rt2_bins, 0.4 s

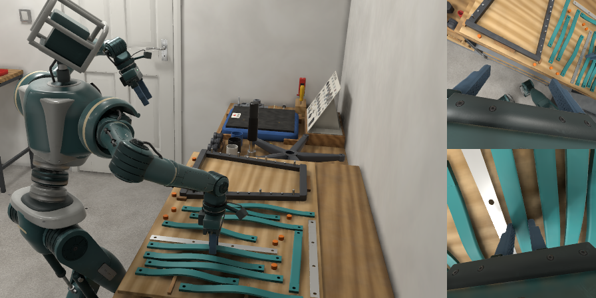R 176 -524 836, 0 0 -100, -82 -58 0, 26. L 340 -9 1143, 31 -40 -86, -68 -73 10, 110. Base. Camera -674 -1346 1641, 67 63 -38, 69 -72 3

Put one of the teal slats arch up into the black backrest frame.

0 129 130 154 128 128 130 255 128 128 128 128 128 128 0 128 128 128
